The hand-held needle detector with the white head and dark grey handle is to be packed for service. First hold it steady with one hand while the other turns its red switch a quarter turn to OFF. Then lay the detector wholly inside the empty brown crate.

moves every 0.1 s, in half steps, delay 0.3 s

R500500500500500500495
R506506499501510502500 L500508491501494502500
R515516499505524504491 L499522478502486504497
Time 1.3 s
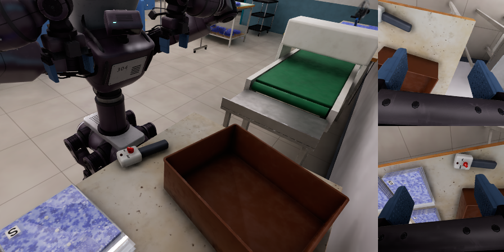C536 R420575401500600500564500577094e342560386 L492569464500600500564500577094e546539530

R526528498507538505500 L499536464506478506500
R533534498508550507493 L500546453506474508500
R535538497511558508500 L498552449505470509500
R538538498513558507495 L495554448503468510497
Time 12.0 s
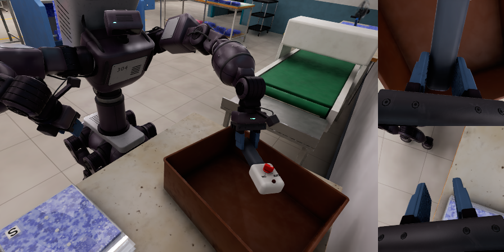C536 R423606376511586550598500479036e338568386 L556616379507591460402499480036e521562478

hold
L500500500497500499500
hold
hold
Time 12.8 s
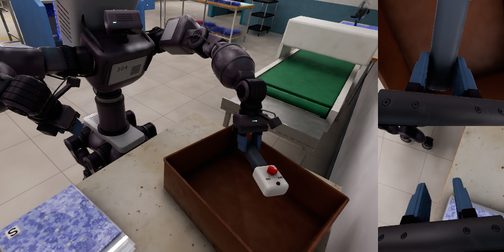C536 R423606376511586550598500479036e338568386 L557617379509591460402500478036e521564477

L500524500
L500554500
L502590499
L503602496e502550487
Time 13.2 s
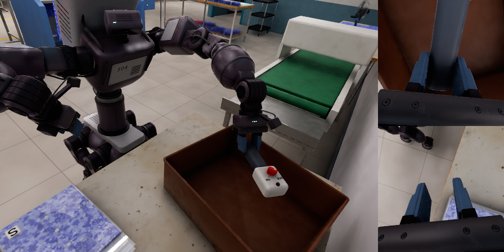C536 R423606376511586550598500479036e338568386 L557617378509591460402500478036e521564477

L501610497
L499604498
L500588500497498499500
L502566499
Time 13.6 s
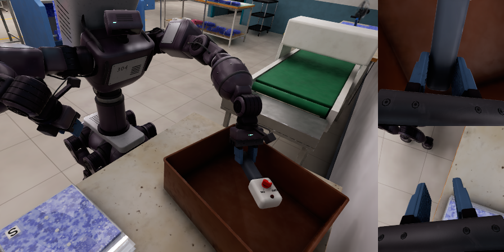C536 R423606376511586550598500479036e338568386 L558633378508591460402500478036e522572476

L500538500
L500524500500500500514
L502510499
hold
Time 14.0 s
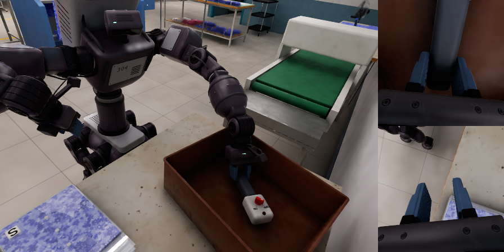C536 R423606376511586550598500479036e338568386 L557652378509591460403500478036e521585474

hold
hold
hold
hold
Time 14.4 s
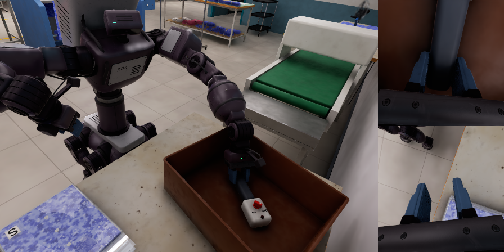C536 R422606376511586550598500479036e338568386 L558654378509591460403500477049e521587473

hold
hold
hold
hold
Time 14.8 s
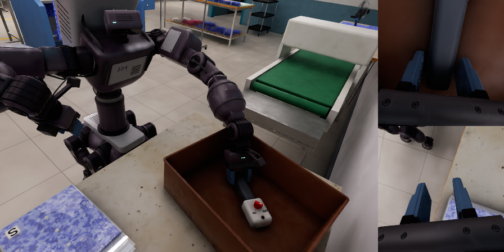C536 R422606376511586550598500479036e338568386 L557654378509591460403500478050e521587473

hold
L500498500
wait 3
L499474503502502499512
L500444504
L502406508
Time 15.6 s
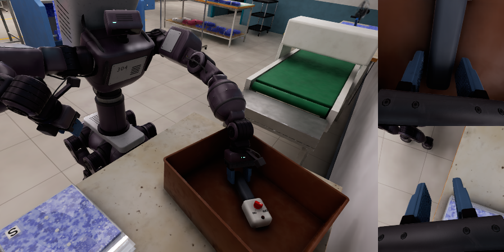C536 R422606376511586550598500479036e338568386 L557654378509591460403500478050e521587473

L501394515
L505386522e504396525
L505388531e503396530
L509390543e507396544
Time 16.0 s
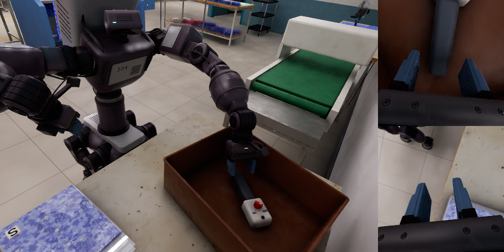C536 R422606376511586550598500479036e338568386 L557641379509591460402501478062e523578475

L511398555e513400554
L514418560501500502500e515414558
L513438554e512432552
L507464535
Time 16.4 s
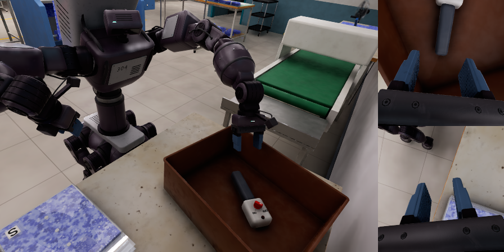C536 R422606376511586550598500479036e338568386 L559616388510591460402501478062e525552485

hold
hold
hold
hold
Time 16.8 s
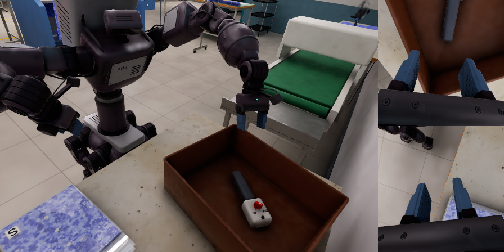C536 R422606376511586550598500479036e338568386 L561608396509591460402500478062e526543492

hold
hold
hold
hold
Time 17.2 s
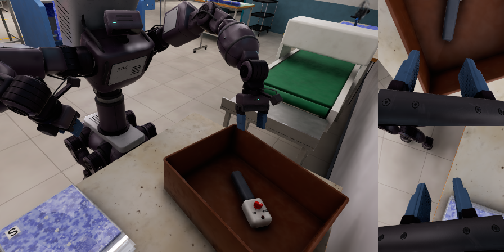C536 R422606376511586550598500479036e338568386 L561608396509591461402500478062e526543492

L500498500
hold
hold
hold
